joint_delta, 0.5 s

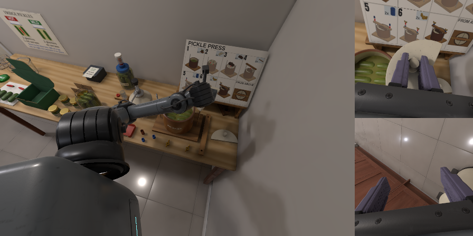R joints 1 34 -69 86 -70 -34 -139, -32 -165 658, -63 10 -77, 76 -8 -64, 94. L joints -7 42 8 135 7 -106 -124, 421 483 1115, 42 61 -67, 83 -56 0, 21. Torso joints 571. Base. Head 75 57. Camera 178 67 1611, 14 52 -84, 97 -25 0

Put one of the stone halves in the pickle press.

R500500500501499500501500 L266550615504518509701479 B500500500 E499500
